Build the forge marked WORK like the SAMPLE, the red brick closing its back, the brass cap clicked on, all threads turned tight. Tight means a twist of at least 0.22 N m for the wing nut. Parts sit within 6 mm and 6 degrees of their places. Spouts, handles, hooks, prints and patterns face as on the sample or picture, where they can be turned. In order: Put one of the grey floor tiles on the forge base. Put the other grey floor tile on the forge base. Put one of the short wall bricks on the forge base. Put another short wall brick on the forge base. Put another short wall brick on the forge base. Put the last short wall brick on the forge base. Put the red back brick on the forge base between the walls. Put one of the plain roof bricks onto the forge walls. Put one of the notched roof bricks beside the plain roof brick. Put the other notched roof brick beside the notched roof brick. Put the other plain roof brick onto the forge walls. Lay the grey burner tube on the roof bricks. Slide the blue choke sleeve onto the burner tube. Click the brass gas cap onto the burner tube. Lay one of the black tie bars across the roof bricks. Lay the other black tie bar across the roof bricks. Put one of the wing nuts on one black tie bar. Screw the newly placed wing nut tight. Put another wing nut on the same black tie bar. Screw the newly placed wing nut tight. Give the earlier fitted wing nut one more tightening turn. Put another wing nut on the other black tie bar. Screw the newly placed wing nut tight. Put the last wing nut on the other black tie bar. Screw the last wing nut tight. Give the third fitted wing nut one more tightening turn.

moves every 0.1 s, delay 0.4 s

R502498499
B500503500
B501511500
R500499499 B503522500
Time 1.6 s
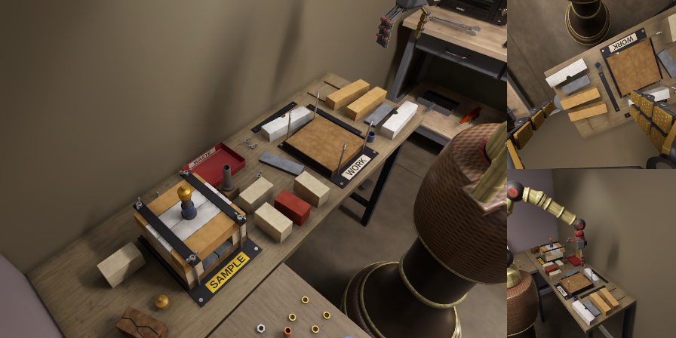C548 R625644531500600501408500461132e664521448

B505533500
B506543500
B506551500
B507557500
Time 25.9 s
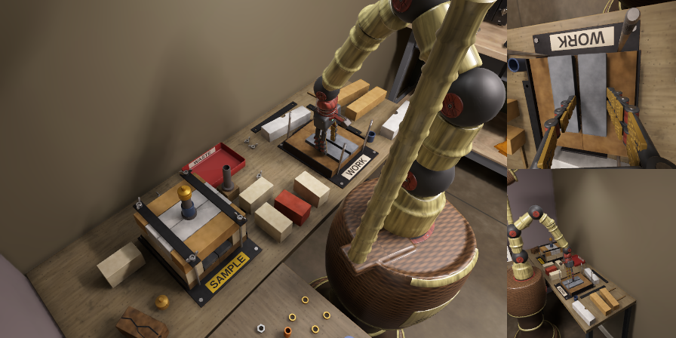C548 R573725492518597514431522431058e587570434

R500487498
R497476493500500501515
R491474479499500503500
R487482463497501504500
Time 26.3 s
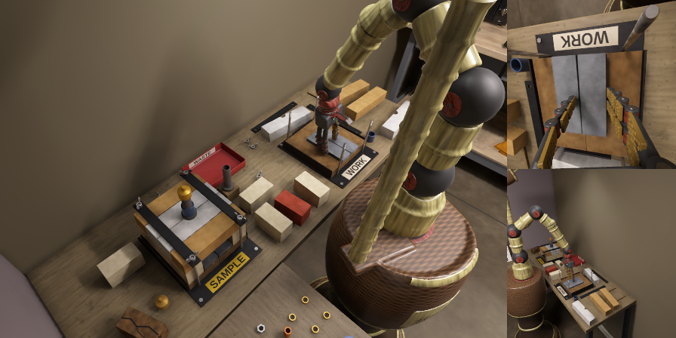C548 R574726494518597514431523431058e588570434

R483490453496501505500
R481494450496501505500
R480496450495501506500
R481497450495501506500
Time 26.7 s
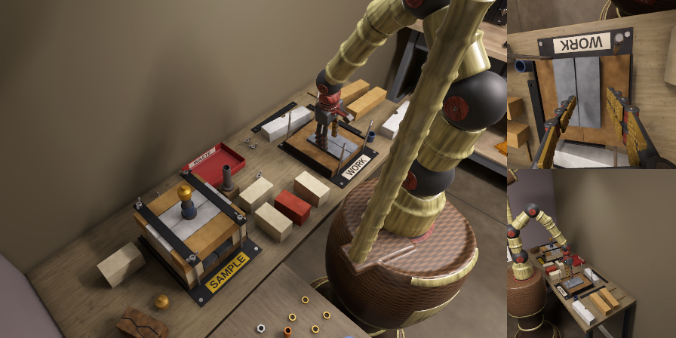C548 R571718488515598514431520431058e590565428

R482499452495501506500
R483501454495501505500
R485503460495501505500
R488506466496501505500
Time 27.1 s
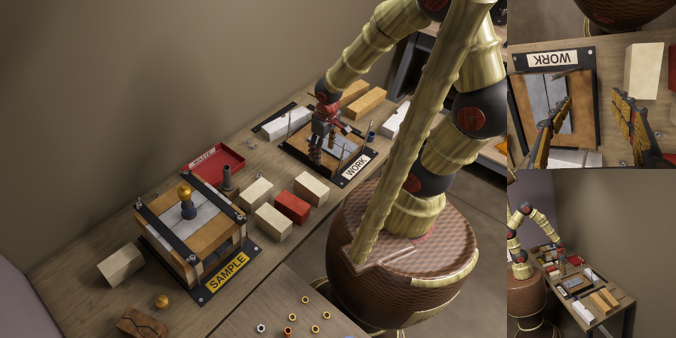C548 R563716468509599509429512431073e592561416

R491510475497501504500
R495513483
R498509492498500501500
hold
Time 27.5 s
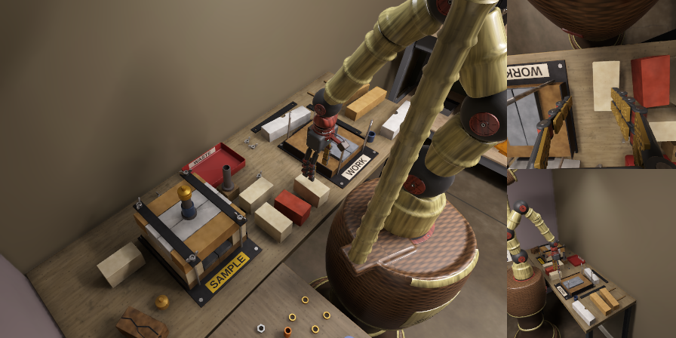C548 R555717450502600504427504431073e594559409

hold
hold
hold
hold
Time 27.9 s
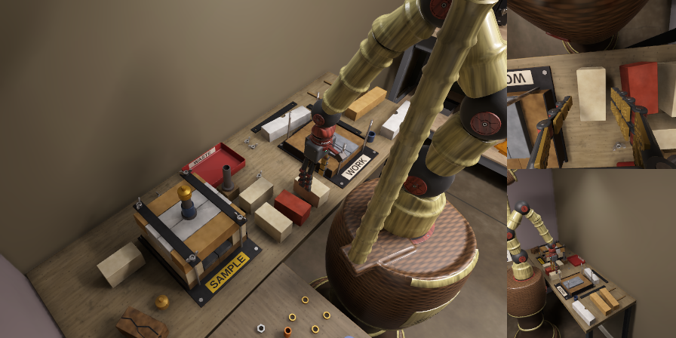C548 R553721445500600501427501431073e591561410

R500507499
R500516499
R500520499
R501519499
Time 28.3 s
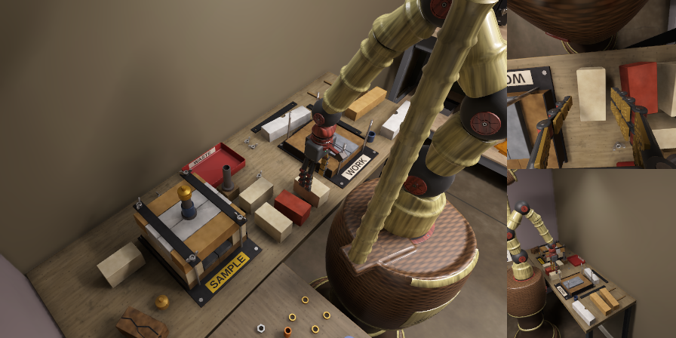C548 R553721445500600501427500432073e591561410

R502515499
R502510499
R502504499
R501501499
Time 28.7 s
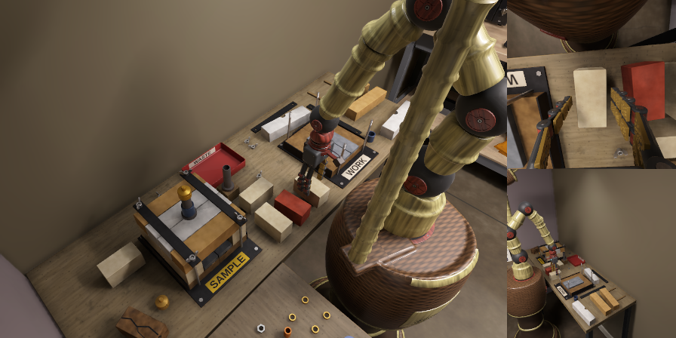C548 R552728444500600501427500432073e587563414

hold
R501499500500500500471
R501498500
hold
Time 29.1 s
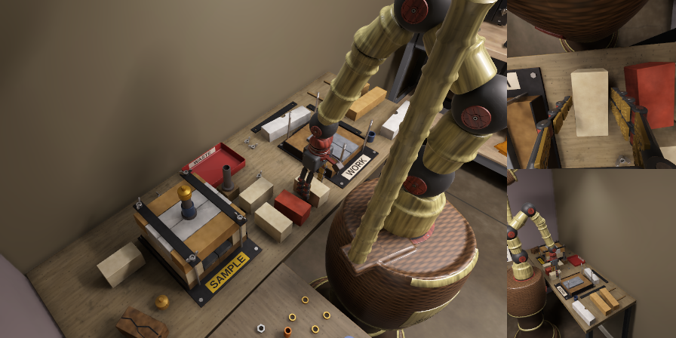C548 R553732444500600501427500432073e583566417

hold
hold
hold
hold
hold
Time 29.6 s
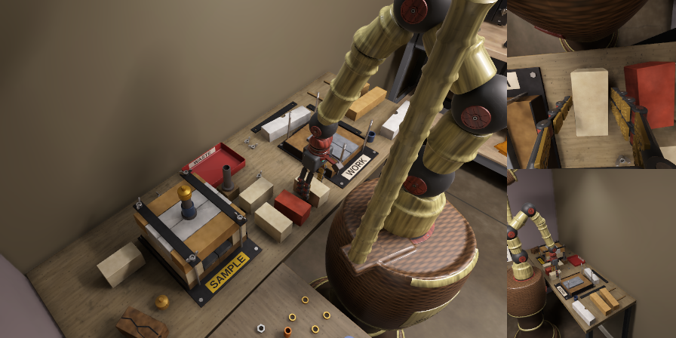C548 R552732444500600501427500432072e583566417

hold
hold
hold
hold
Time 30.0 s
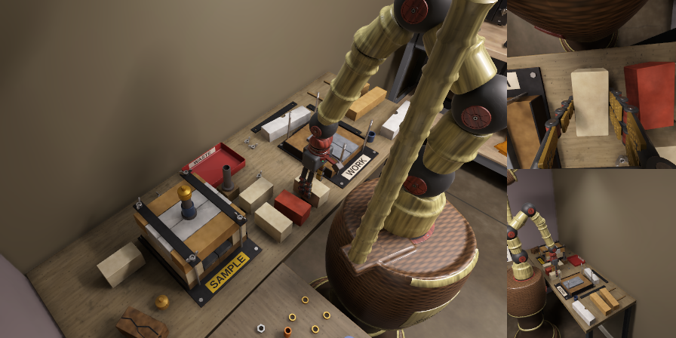C548 R552732444500600501427500432056e583566417

R501487502
R501476506
R500471521
R500474536500499500500
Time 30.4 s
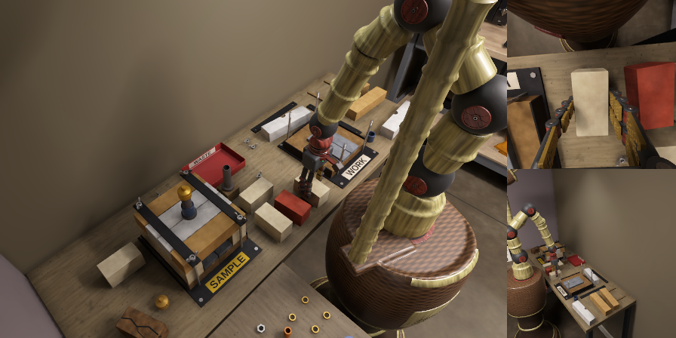C548 R552732444500600501427500432056e583566417

R498477548
R497479552501499500500
R498481552501499500500
R498482551501499500500
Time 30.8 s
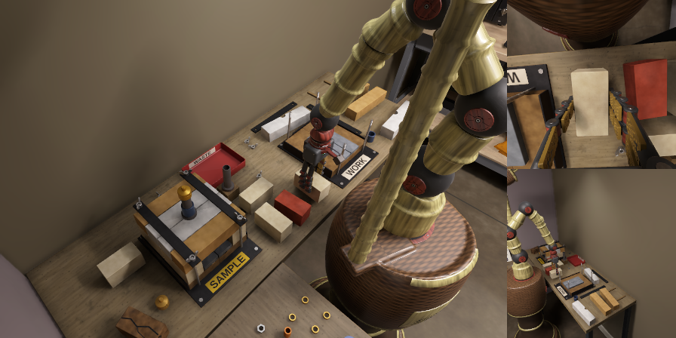C548 R553725448500600501427500431056e588563414

R499484550501499500500
R499486548501499500500
R499490543501499500500
R499495536501499500500
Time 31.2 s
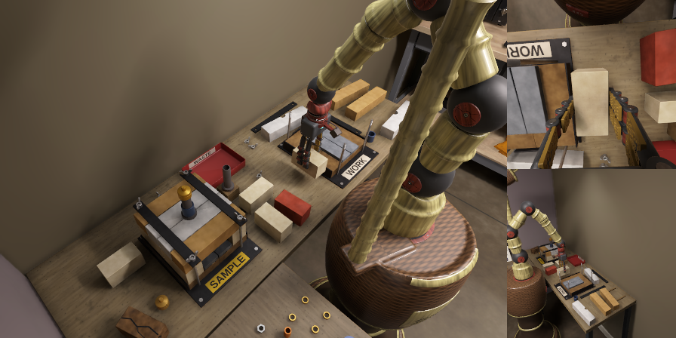C548 R552717468499600500428500430056e589562420

R499502526
R500506517501499500500
R501505508
hold
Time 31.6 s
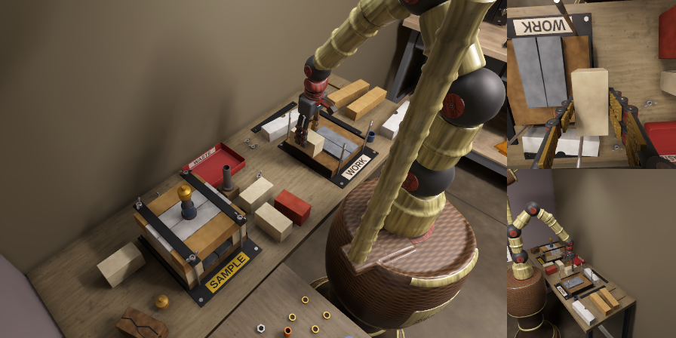C548 R551712488499600500429500429056e587564429

hold
hold
R498502502
R495507504
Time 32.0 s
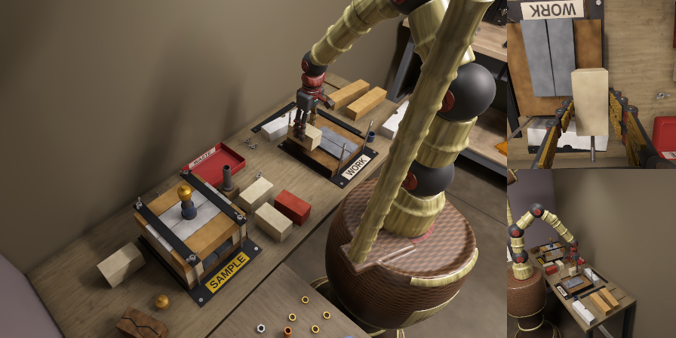C548 R550714496500600500430500428056e585566435

R495509504499500499500
R497507503
R501506502
R502506502
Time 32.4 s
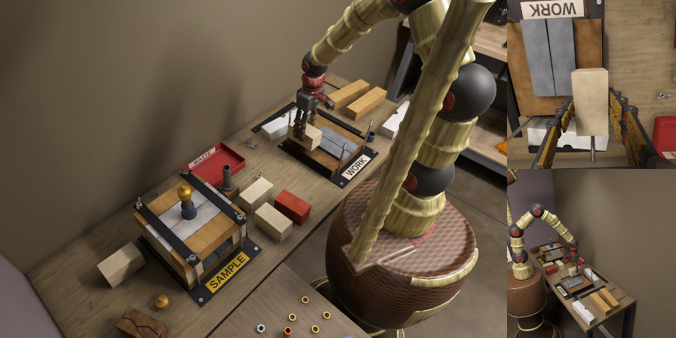C548 R550714496500600501430500428056e585567436

R502507500
R501508499
hold
hold
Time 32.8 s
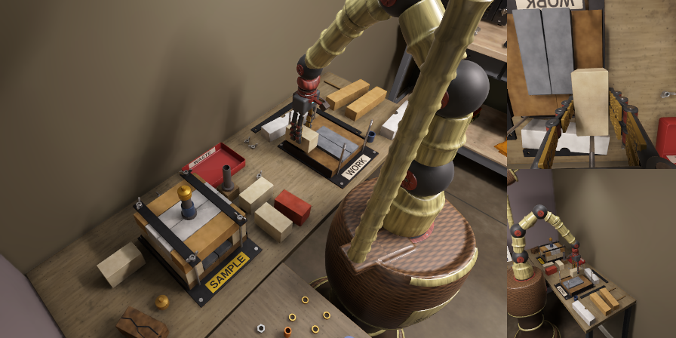C548 R548719498501600500430500428056e582570439

hold
hold
R501499499500500501510
R501499499500500501507
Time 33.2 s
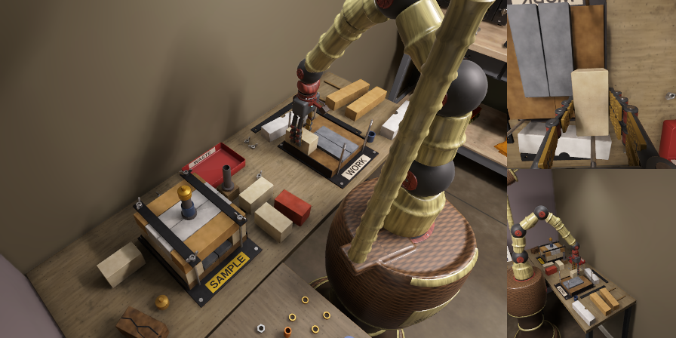C548 R548722498501600500430501428056e581571441

hold
hold
hold
hold
R501492500
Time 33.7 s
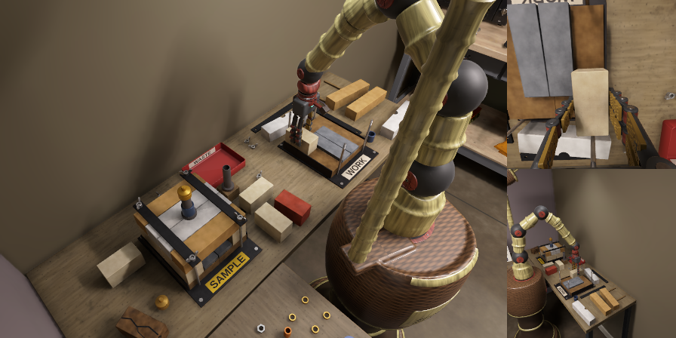C548 R548722498500600500430500428056e581571441

R501480500
R500469496500500500510
R498465486
R493472473
